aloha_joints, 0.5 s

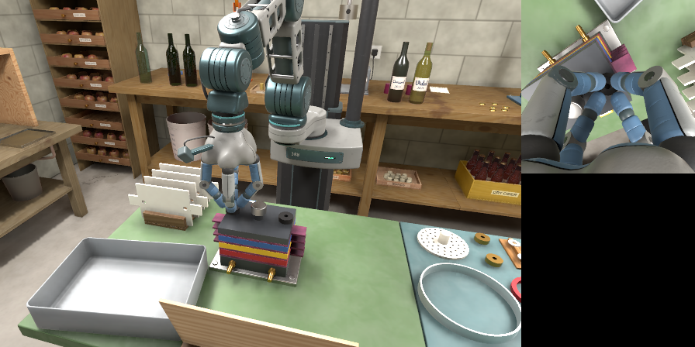R joints 15 -5 16 104 0 60 159, 589 -100 148, 0 0 -100, -98 -21 0, 17, tips 0 -18 157, 18 0 158, 0 18 158, -18 0 157. Torso joints 546. Base. Camera 1117 76 510, -86 -19 -48, -22 98 1
[0.254, -0.095, 0.277, 1.810, -0.004, 1.055, 2.775, 0.10, 0.000, -0.018, 0.157, 0.018, 0.000, 0.158, 0.000, 0.018, 0.158, -0.018, 0.000, 0.157, 0.546, 0.000, 0.000, 0.000]

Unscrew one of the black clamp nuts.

[0.307, -0.178, 0.296, 1.815, 0.007, 1.031, 2.294, 0.11, 0.000, -0.017, 0.158, 0.018, 0.000, 0.157, 0.000, 0.018, 0.158, -0.017, 0.000, 0.157, 0.545, 0.000, 0.000, 0.000]
